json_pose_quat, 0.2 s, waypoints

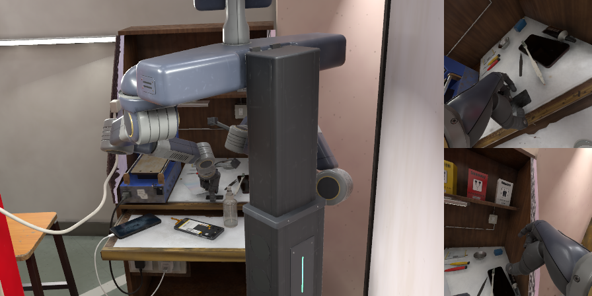R 337 -280 1024, 63 -38 -68, 15 -80 58, 47, tips 15 4 124, 15 89 125, 6 43 74, -10 40 66, -22 39 60. L 408 -195 794, 0 0 -100, -71 70 0, 26, tips 16 -18 106, 17 -74 108, 7 -43 71, -10 -41 61, -22 -41 56. Camera -769 680 1524, 74 -58 -35, -63 -78 -5
{"right": {"position": [0.337, -0.280, 1.024], "rotation": [0.266, 0.900, 0.172, 0.300], "gripper": 0.047, "thumb": [0.015, 0.004, 0.124], "index": [0.015, 0.089, 0.125], "middle": [0.006, 0.043, 0.074], "ring": [-0.010, 0.040, 0.066], "little": [-0.022, 0.039, 0.060]}, "left": {"position": [0.408, -0.195, 0.794], "rotation": [0.001, -0.384, 0.923, -0.001], "gripper": 0.026, "thumb": [0.016, -0.018, 0.106], "index": [0.017, -0.074, 0.108], "middle": [0.007, -0.043, 0.071], "ring": [-0.010, -0.041, 0.061], "little": [-0.022, -0.041, 0.056]}}

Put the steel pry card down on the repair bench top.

{"right": {"middle": [0.006, 0.044, 0.074], "ring": [-0.010, 0.040, 0.065], "little": [-0.021, 0.039, 0.060]}, "left": {"position": [0.408, -0.195, 0.802], "middle": [0.007, -0.044, 0.073], "ring": [-0.010, -0.041, 0.063], "little": [-0.021, -0.039, 0.058]}}
